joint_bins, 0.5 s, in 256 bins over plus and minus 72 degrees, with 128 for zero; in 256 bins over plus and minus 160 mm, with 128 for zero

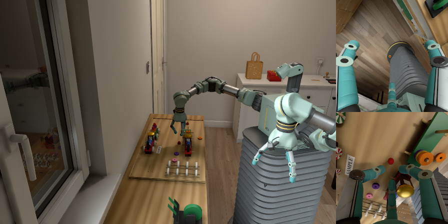R joints 106 62 -115 92 -111 95 23, 493 -424 877, -1 0 -100, -92 40 1, 35, tips 0 -25 147, 22 13 146, -22 13 147. L joints 148 66 -117 105 -116 142 -48, 365 399 1130, 0 0 -100, 85 -52 0, 142, tips 0 82 147, 71 -41 147, -71 -41 147. Torso joints 296. Base. Camera 965 1107 1697, -23 -89 -39, -97 25 0

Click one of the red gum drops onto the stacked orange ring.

124 126 124 126 130 118 131 60 128 129 128 127 128 128 129 127 128 128 128 128 128 128 128 128 255 128 128 128 128 128 128 128 128 128 128 128 128 128
